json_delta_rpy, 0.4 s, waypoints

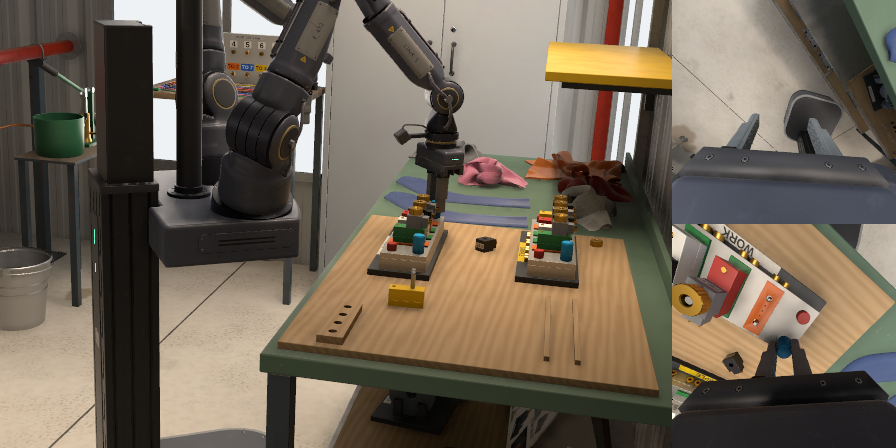R 429 -220 82, 0 1 -100, -6 100 1, 20. L 336 360 168, 0 0 -100, 18 -98 0, 70. Base. Camera -491 -1883 562, 37 89 -27, 93 -38 4

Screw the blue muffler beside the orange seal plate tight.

{"right": {"position": {"x": 0.2, "y": -0.9, "z": -0.2}, "rotation": {"roll": -0.1, "pitch": 0.1, "yaw": 3.3}, "grip": 0.31}, "left": {"position": {"x": 0.0, "y": -0.1, "z": 0.1}, "rotation": {"roll": 0.1, "pitch": 0.0, "yaw": 0.0}}}
